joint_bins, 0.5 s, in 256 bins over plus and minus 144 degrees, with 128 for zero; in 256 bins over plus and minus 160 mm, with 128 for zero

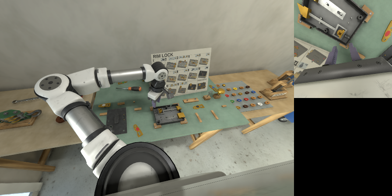R joints -45 102 86 128 77 84 53, 591 -130 75, -1 -2 -100, -70 72 0, 37. Torso joints 613. Base. Head -10 50. Camera 246 -13 550, 63 -11 -76, -17 -99 0

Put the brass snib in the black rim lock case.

119 125 128 115 127 131 150 85 128 128 128 128 128 128
